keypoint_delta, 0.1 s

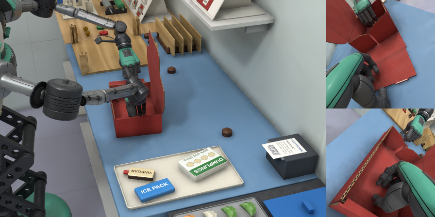R -114 958 1439, 7 100 2, -22 0 97, 22, tips 15 29 123, 21 64 124, 4 68 125, -13 69 122, -27 71 109. L -157 971 1753, 5 99 -13, -33 14 93, 22, tips 17 -21 106, 17 -73 107, 7 -44 74, -10 -40 66, -21 -39 60. Base. Camera 975, -1 53 85, 100 1 0

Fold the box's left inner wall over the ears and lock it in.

R501519497500500493497501502t500497501i500503501m500500500r500500500l499501500 L502502501499500504502499495t500500500i500500500m500500500r500500500l500500500 B500500500
